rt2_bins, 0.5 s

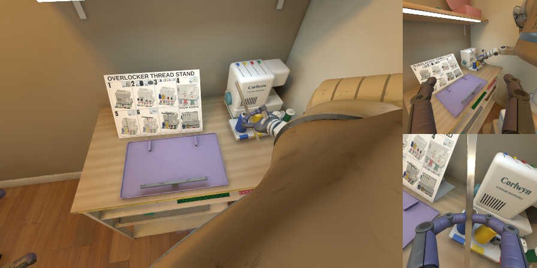R 273 -585 179, 82 -37 -44, -28 -93 26, 6, tips 0 -13 129, 0 10 130. L 346 111 392, 1 -99 -13, -100 -1 -2, 126, tips 0 75 146, 0 -74 147. Base. Head -48 52. Camera 63 -56 724, 41 -46 -78, -74 -67 0

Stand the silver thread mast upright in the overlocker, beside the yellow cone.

0 103 57 165 140 65 93 255 128 128 128 128 127 127 128 128 128 128 128 128 0 128 128 128 128 128 128 128 128 128 128 128
